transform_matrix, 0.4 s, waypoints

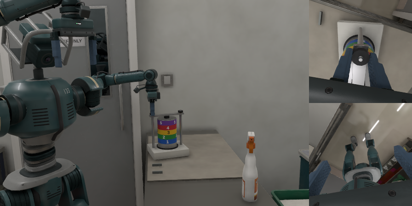R 409 -84 572, 0 0 -100, 0 -100 0, 110. L 113 593 257, 0 0 -100, -70 71 0, 27. Base. Camera 1139 -602 601, -63 75 -18, 77 64 -3
right matrix: 1.000 -0.001 0.000 0.409 -0.001 -1.000 0.000 -0.084 0.000 0.000 -1.000 0.572; gripper: 0.110
left matrix: -0.712 -0.702 0.000 0.113 -0.702 0.712 0.004 0.593 -0.003 0.003 -1.000 0.257; gripper: 0.027
base: 0.000 0.000 0.000

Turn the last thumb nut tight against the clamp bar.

right matrix: 1.000 -0.002 0.000 0.408 -0.002 -1.000 0.001 -0.084 0.000 -0.001 -1.000 0.572
left matrix: -0.731 -0.682 0.000 0.112 -0.682 0.731 0.004 0.593 -0.003 0.003 -1.000 0.258; gripper: 0.039
